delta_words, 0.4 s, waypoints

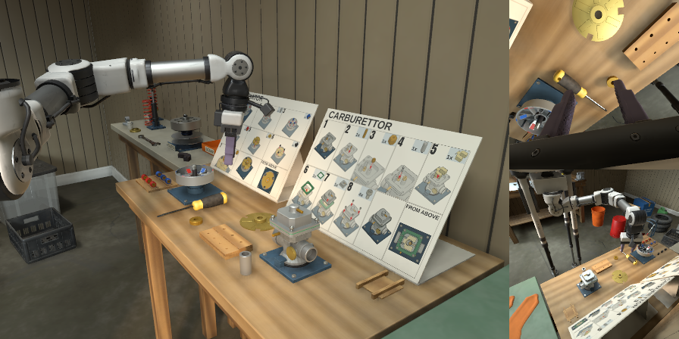R -71 292 991, -13 99 1, -3 1 -100, 52. Base. Camera 462, -1 32 95, 100 3 0

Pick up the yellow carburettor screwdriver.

R left 40 down 67 away 85 ccw 30 tipleft 2
